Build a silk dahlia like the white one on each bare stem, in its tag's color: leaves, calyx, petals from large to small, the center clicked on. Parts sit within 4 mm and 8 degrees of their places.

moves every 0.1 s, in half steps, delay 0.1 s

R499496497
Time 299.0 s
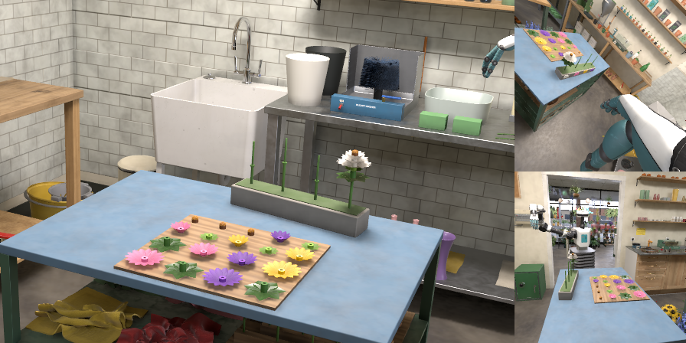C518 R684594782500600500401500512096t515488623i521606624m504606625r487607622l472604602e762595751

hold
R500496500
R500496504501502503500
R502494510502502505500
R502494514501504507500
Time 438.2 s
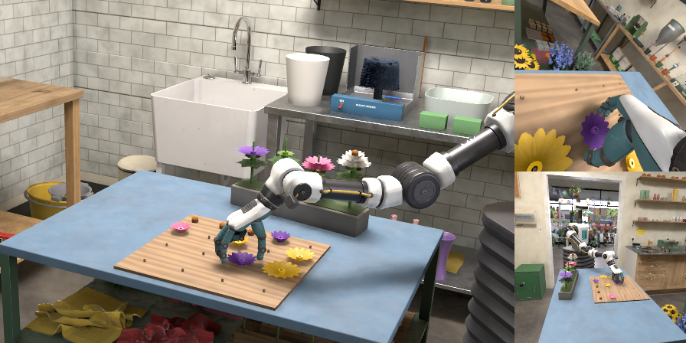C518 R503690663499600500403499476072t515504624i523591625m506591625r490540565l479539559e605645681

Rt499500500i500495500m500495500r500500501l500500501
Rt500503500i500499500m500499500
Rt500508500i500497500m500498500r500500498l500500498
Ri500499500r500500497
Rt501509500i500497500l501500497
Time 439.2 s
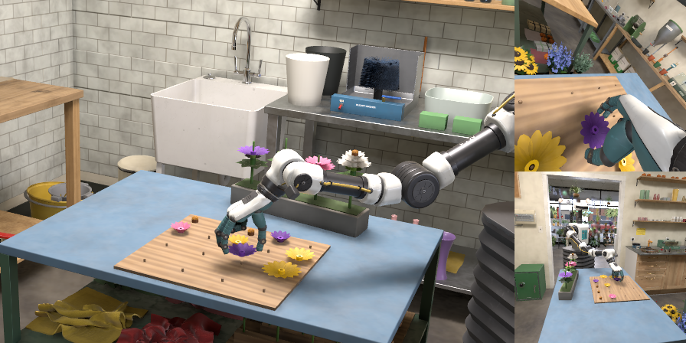C518 R503683665499600500403499477067t516506624i524588625m506588625r490540561l479540555e605645682

R507422596500508500500
R506422606500510500500
R505422608500510500500
R507420609500510500500
R507420609500510500500
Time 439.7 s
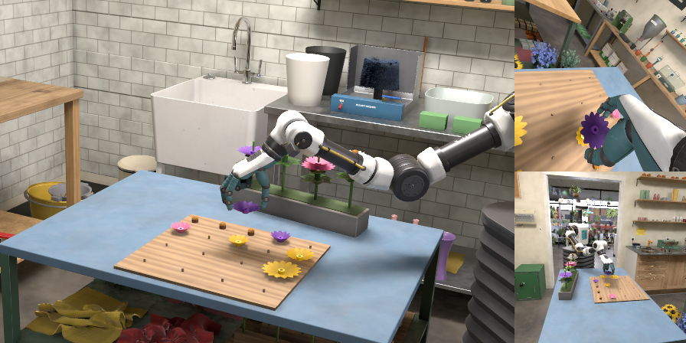C518 R503665690499600500401499485067t516506624i524588625m506588625r490541559l479541553e602646695

R508422607500510500500
R508422607500510500500
R509422610500510500500
R508424612500510500500
R508436616501510498500
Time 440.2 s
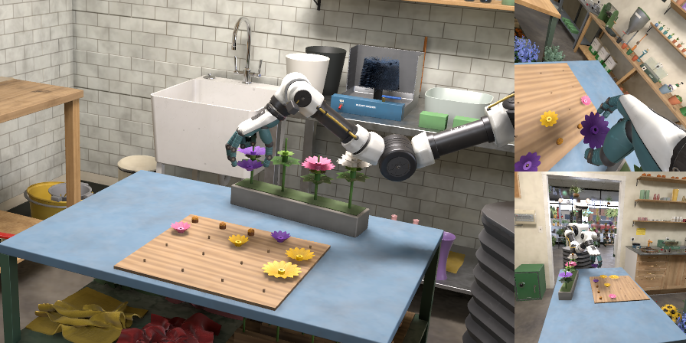C518 R505646718499600500400499493067t516506624i524588625m506588625r490541559l479541553e598638712

R507452620501510498500
R508472627502510501500
R509490629501510503500
R510506626502510501500
R509510623500510500500
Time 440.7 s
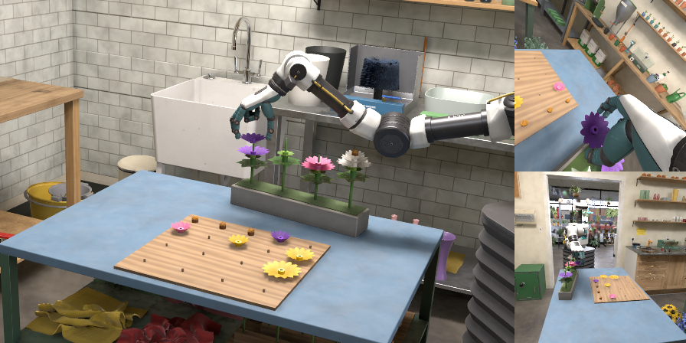C518 R506639750499600500400499502067t516506624i524588625m506588625r490541559l479541553e598627729

R508512603500508500500
R507508576502506501500
R504504544502504501500
R504498520
hold
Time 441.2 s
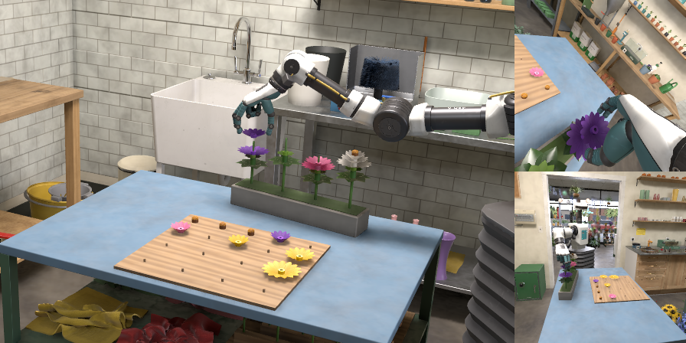C518 R506641770499600500400499507067t516506624i524588625m506588625r490541559l479541553e599619737

hold
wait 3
R507496494
hold
hold
hold
